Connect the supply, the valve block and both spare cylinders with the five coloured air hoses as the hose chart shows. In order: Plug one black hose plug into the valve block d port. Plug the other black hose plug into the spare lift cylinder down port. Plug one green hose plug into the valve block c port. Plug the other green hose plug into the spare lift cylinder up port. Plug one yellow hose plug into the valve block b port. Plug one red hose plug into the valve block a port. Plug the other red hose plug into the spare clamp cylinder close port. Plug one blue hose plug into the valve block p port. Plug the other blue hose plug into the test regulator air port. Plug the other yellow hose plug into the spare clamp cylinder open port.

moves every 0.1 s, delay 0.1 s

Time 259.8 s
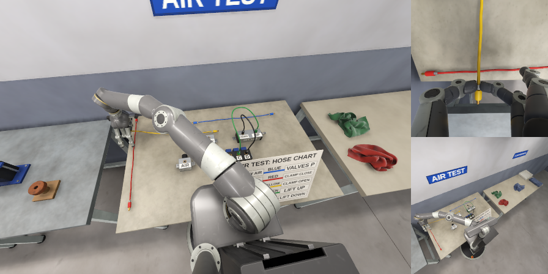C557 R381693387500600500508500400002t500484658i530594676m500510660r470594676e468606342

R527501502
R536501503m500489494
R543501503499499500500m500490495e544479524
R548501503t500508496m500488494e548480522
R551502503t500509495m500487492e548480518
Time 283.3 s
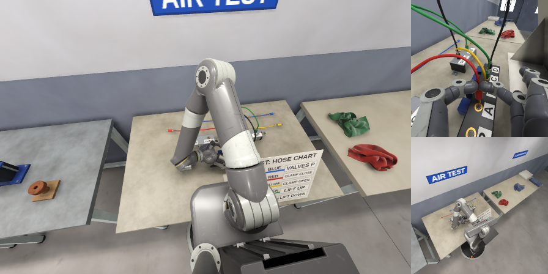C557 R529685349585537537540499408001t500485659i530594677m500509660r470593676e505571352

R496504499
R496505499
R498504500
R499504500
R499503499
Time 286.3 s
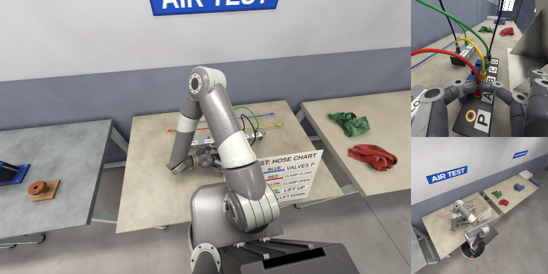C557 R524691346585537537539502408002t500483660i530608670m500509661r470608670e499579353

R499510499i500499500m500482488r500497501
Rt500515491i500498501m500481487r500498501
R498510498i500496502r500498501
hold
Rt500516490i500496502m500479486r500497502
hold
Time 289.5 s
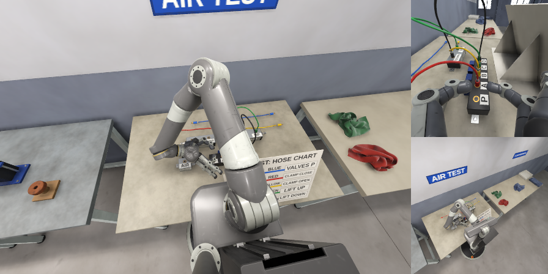C557 R507674344590540514515501401027t500473658i530624657m500524660r470623658e502566347

R467485529498503514500
R467489530498502516500
R467493531499502516500e518494502
R467495531499502516500e516500505
R466499531499502516500e514504506
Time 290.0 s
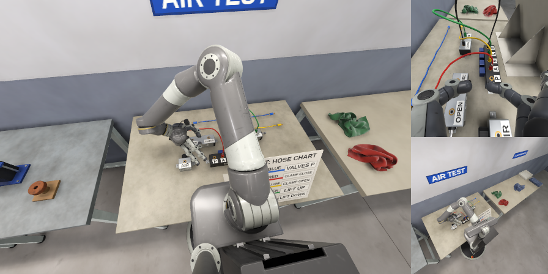C557 R488668360576564508510500400027t500473658i530624657m500524660r470623658e510560346

R466501531499502516500e512506507
R467503531499502516500e511509509
R467505531499501517500e511512511
R468508530499502517500e511515513
R469511529500502517500e510518514
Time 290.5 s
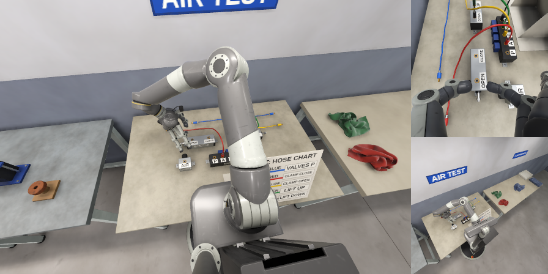C557 R468669376554584503505500400027t500473658i530624657m500524660r470623658e515566351

R469515529500502517500e511521514
R469518529500502517500e510524514
R471521528500502517500e511527515
R473525525501502517500e513529515
R476531522501502518500
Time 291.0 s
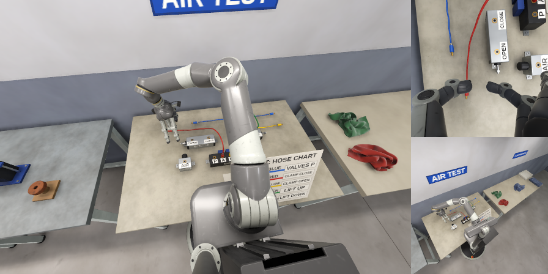C557 R451679392527596500501500400027t500473658i530624657m500524660r470623658e519579359

R480535520501502517500
R486535514501501515500
R491533508501501512500
R495526503500500508500e513522507
R499518500e508517505
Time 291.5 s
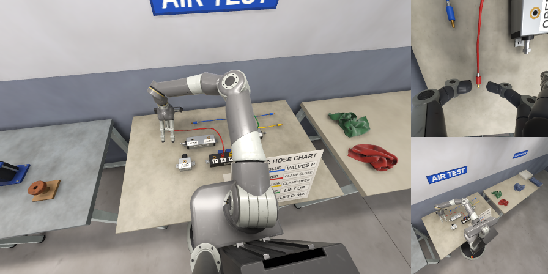C557 R442696400502600500497500400027t500473658i530624657m500524660r470623658e526594364

R500511499e504508502
R500506499
hold
hold
hold
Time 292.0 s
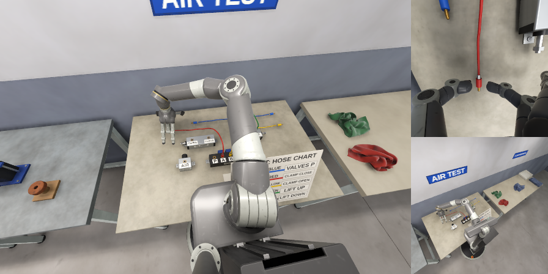C557 R442700400500600500498500400027t500473658i530624657m500524660r470623658e527596365

R501505500500501500500
R501511500500502500500
R500516500500502500500
R500518500501502501500
R500517499
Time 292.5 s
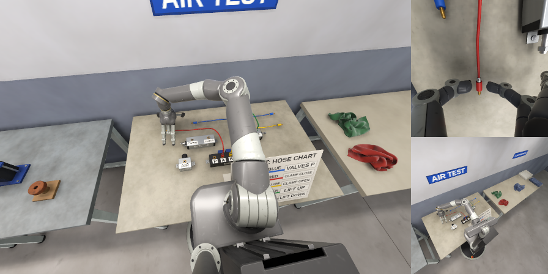C557 R442706400500600500495500400027t500473658i530624657m500524660r470623658e526600365

R501513499500500500500
R500509500
R500506500
R500503500
hold
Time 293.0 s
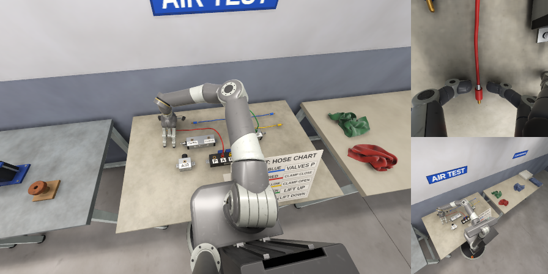C557 R442711400500600500495500400027t500473657i530624657m500524659r470623658e526602366

Rm500501501
Rt500500501
Rt500504501m500497501
Rm500496501
Rt500505500
Rm500496500
Rt500503500m500495500
Rt500503500
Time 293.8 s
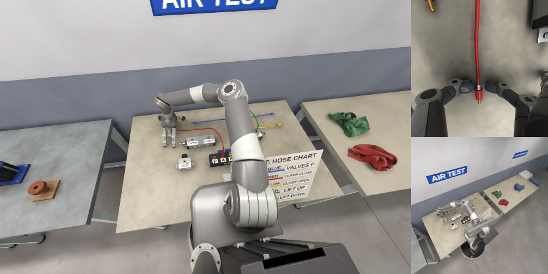C557 R442711400500600500495500400018t500478657i530624657m500519659r470623658e526602366

Rm500496501
Rt500503501m500496501
Rt500503501m500496501
Rt500504501m500496501
Rt500504500m500495500
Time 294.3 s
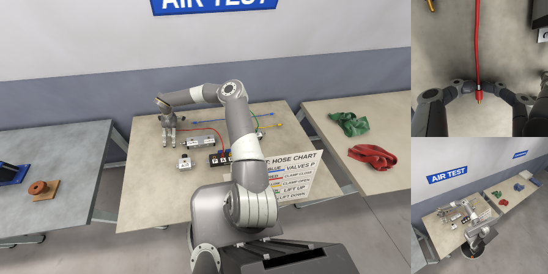C557 R442711400500600500495500400008t500482658i530624657m500513660r470623658e526602366

Rt500499500m500499500
Rt500503498i500498502m500493496r500499501
Rt500508495i500496504m500486491r500496504
Rt500512493i500493506m500482488r500492507
Rt500512494i500492506m500482489r500491507
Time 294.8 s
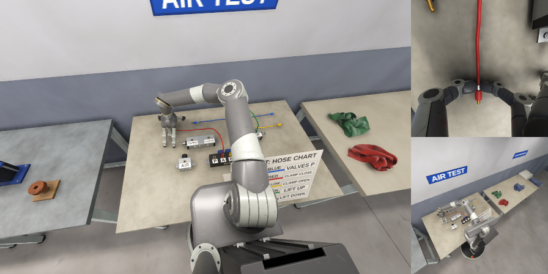C557 R442711400500600500495500400003t500483657i530622659m500510658r470622659e526602366

Ri500492506
R500499501t500512494i500492506m500482489r500492506e502501500
R501497502i500492506r500492506e503500500
R501494501i500492506r500492506
R500490500i500492505m500481489r500492506
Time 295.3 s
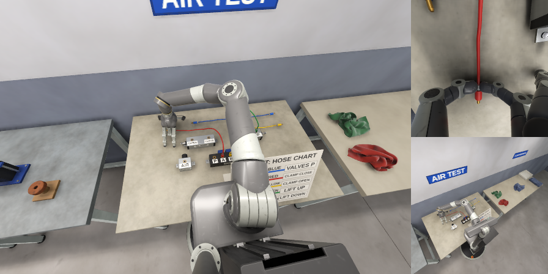C557 R442710400500600499495499400001t500485657i530615665m500509658r470615665e526602366

R500485500i500492505r500492505
R500482500t500512493i500492505r500493504
R500481500t500512494i500492505m500482490
R500483500t500510495i500492504m500485492r500496502
R500488500t500508496i500496502m500489494
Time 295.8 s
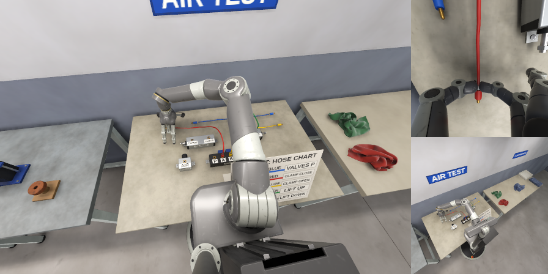C557 R442701400500600500495500400001t500485658i530602673m500509659r470604672e527596364

R500494500t500506497i500502499m500492496r500499500
Rt500504498i500508496m500495498r500504497
Ri500510494r500508495
Ri500510494r500509494
Rm500493497r500507496
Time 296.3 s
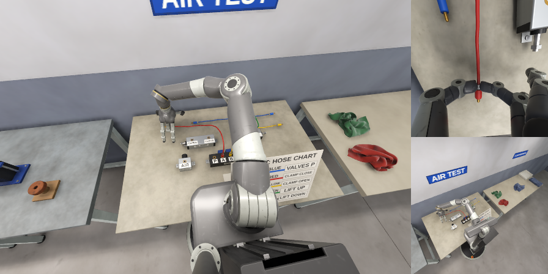C557 R442699400500600500495500400002t500484658i530607670m500510660r470607669e527595364

R501499500t500505497m500493496
R503496499t500506497i500501500m500492496r500501500e505499500
R505491498e508498500
R509484497t500507496i500498501m500490495r500498501e511490498
R513476496i500501499m500490494e515482495
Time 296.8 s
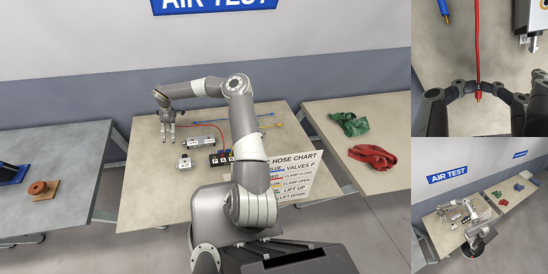C557 R444696399500600500495500400002t500484658i530613667m500510660r470612667e531593364

R517468494t500508496i500501499m500489494r500498501e519477493
R521463492i500498501m500488493r500497502e522474491
R523458492e524470488
R525457492499500499500t500509495i500496503m500487493r500496502e523470486
R526460491499501494500i500495503m500486492r500497502e511469485
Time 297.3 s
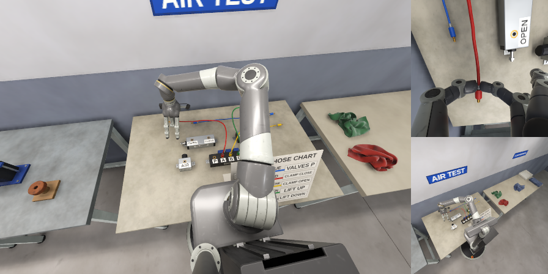C557 R454677396500600501495501400001t500485658i530610668m500509660r470608669e543578358

R527466490499501489500t500510494r500497502e498469485
R527476490498501484500m500485491r500497502e486473487
R527485491498501481500i500496502m500484491r500496502
R527491491498501481500
R529494490498501480500t500511493i500496502m500483489r500497502
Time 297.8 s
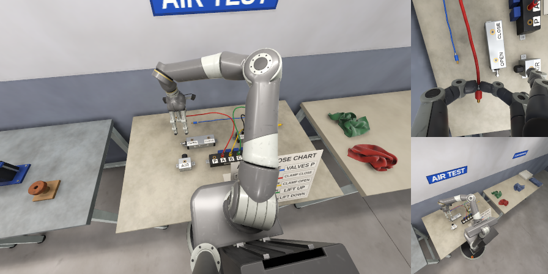C557 R470663391524597499493501400001t500485658i530604672m500509660r470603672e538564351

R530497490498501480500
R530500490498501480500t500512492i500496502m500481488r500497502
R530503490498501480500e477499498
R530505490499501480500t500513492i500496502m500480487e478503500
R529509490498501480500i500496502r500498501
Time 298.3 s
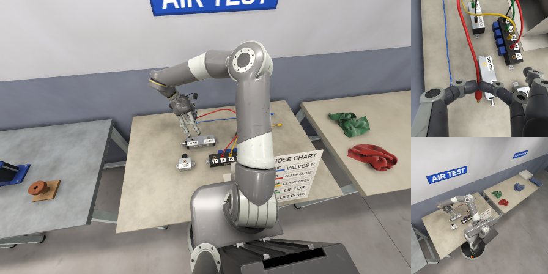C557 R487662385556583495492500400000t500485658i530599674m500509660r470600674e527560349

R529512491498501480500
R527516492498501480500
R525520492498501480500i500498501r500498501
R522524493499501480500t500511493i500499500m500483490
R518528494499501481500t500509495i500502499m500487493r500500499e470533512
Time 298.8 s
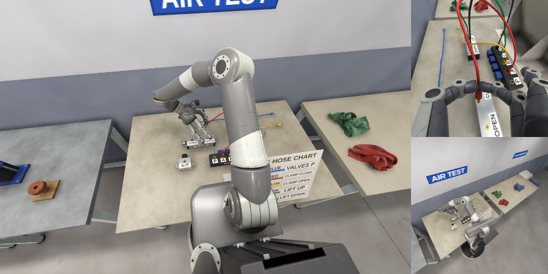C557 R503669380581558491490500401000t500485658i530596676m500509660r470598675e512568351

R512529496498500484500t500508495i500506497m500488493r500504498e472536512
R507528497498500487500t500509495i500507497m500487493r500506497
R503521498
R501515499500500498500t500510494i500503498m500485491
R502508500
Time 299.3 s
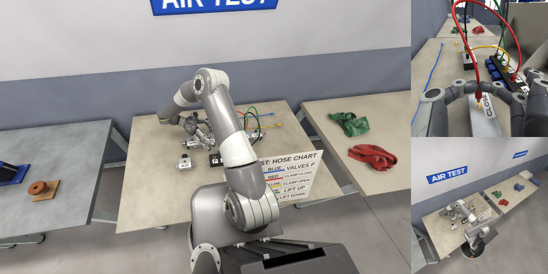C557 R508683378592538489489499401001t500485658i530602673m500509660r470603673e502583356

R501505500
Rt500511493i500499501m500483490r500499500
hold
Rt500512493i500497502m500482489r500498501
Rt500513492i500497502m500482488r500497501
